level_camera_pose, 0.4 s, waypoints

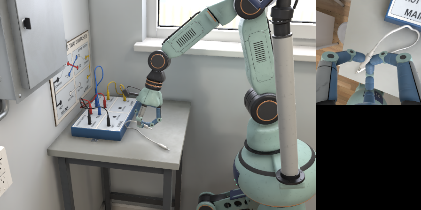R -48 590 1063, -23 95 -19, 37 27 89, 7, tips 0 -15 132, 8 7 130, -6 7 130. Base. Camera 1465, 1 43 90, 100 -1 0
R488648516477595481537527589007t500500500i500500500m500500500 B500500500

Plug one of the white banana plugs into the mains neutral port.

R475642526457586472495529596000t500508495i494494495m506493494
